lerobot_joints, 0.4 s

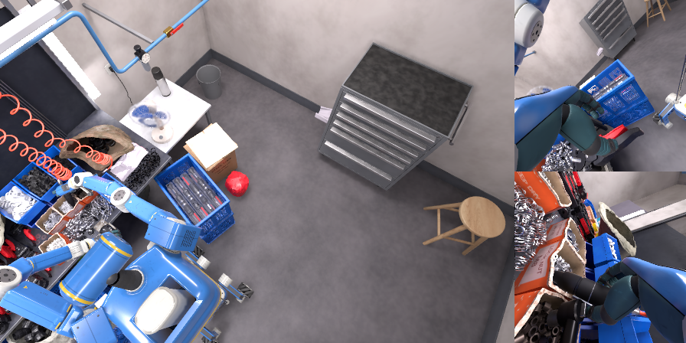R joints 77 13 -71 15 -40 31 83, 843 -22 117, 55 9 -83, 33 89 32, 36, tips 15 20 124, 22 71 125, 4 71 124. L joints 121 36 -141 119 64 13 32, 416 12 97, 0 0 -100, 3 100 0, 54, tips 15 -12 124, 21 -81 126, 4 -82 125. Torso joints 557. Base. Camera -360 -236 1559, 25 -33 -91, -81 -59 -1
{"right_j1.pos": 76.9, "right_j2.pos": 13.4, "right_j3.pos": -70.9, "right_j4.pos": 14.9, "right_j5.pos": -40.1, "right_j6.pos": 30.7, "right_j7.pos": 82.7, "right_grip.pos": 37, "right_thumb_x.pos": 14.9, "right_thumb_y.pos": 20.5, "right_thumb_z.pos": 124.1, "right_index_x.pos": 21.6, "right_index_y.pos": 71.2, "right_index_z.pos": 125.0, "right_middle_x.pos": 3.7, "right_middle_y.pos": 71.1, "right_middle_z.pos": 124.5, "left_j1.pos": 120.9, "left_j2.pos": 36.2, "left_j3.pos": -140.7, "left_j4.pos": 118.8, "left_j5.pos": 63.6, "left_j6.pos": 13.1, "left_j7.pos": 31.9, "left_grip.pos": 56, "left_thumb_x.pos": 15.3, "left_thumb_y.pos": -12.5, "left_thumb_z.pos": 124.3, "left_index_x.pos": 20.8, "left_index_y.pos": -81.4, "left_index_z.pos": 125.5, "left_middle_x.pos": 4.3, "left_middle_y.pos": -81.5, "left_middle_z.pos": 125.3, "t1.pos": 556.5, "forward.pos": 0.0, "left.pos": 0.0, "turn_left.pos": 0.0}

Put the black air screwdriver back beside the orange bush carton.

{"right_j1.pos": 77.2, "right_j2.pos": 11.4, "right_j3.pos": -69.5, "right_j4.pos": 10.7, "right_j5.pos": -38.9, "right_j6.pos": 32.4, "right_j7.pos": 79.9, "right_grip.pos": 30, "right_thumb_x.pos": 15.4, "right_thumb_y.pos": 22.1, "right_thumb_z.pos": 124.1, "right_index_x.pos": 21.5, "right_index_y.pos": 70.4, "right_index_z.pos": 125.0, "right_middle_x.pos": 3.7, "right_middle_y.pos": 71.3, "right_middle_z.pos": 124.5, "left_j1.pos": 121.0, "left_j2.pos": 36.0, "left_j3.pos": -140.9, "left_j4.pos": 118.7, "left_j5.pos": 63.5, "left_j6.pos": 13.3, "left_j7.pos": 32.1, "left_grip.pos": 57, "left_thumb_x.pos": 15.5, "left_thumb_y.pos": -12.1, "left_thumb_z.pos": 124.4, "left_index_x.pos": 20.8, "left_index_y.pos": -81.4, "left_index_z.pos": 125.5, "left_middle_x.pos": 4.2, "left_middle_y.pos": -81.3, "left_middle_z.pos": 124.8, "t1.pos": 556.4, "forward.pos": -0.1, "left.pos": 0.1, "turn_left.pos": 0.0}
